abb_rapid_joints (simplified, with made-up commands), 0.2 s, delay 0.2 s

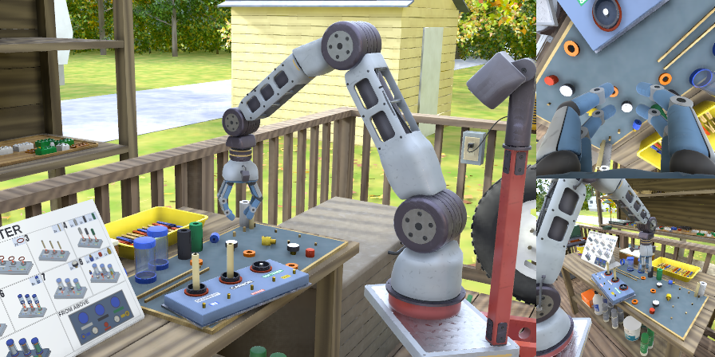R joints 47 25 104 0 50 -51, 675 -397 156, 2 -1 -100, 100 5 2, 30, tips 19 -23 147, 18 23 147, -18 23 146, -18 -23 147. Torso joints 319. Base. Camera 914 1265 670, -18 -95 -24, -98 18 1
MoveAbsJ [47.4,25.1,103.7,0.2,50.0,-50.6], v10, fine, tool0;
g_MoveTo 30.4;
Set_thumb [18.7,-23.4,146.5];
Set_index [18.4,23.0,146.5];
Set_middle [-18.4,23.3,146.5];
Set_ring [-18.4,-23.2,146.7];
Set_torso [319.1];
Set_base [0.0,0.0,0.0];

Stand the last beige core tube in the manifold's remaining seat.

MoveAbsJ [53.4,29.6,96.7,0.3,52.6,-22.4], v200, fine, tool0;
g_MoveTo 30.7;
Set_thumb [18.7,-23.0,146.5];
Set_index [18.4,23.2,146.6];
Set_middle [-18.4,22.9,146.3];
Set_ring [-18.4,-23.7,146.6];
Set_base [0.1,0.1,0.0];
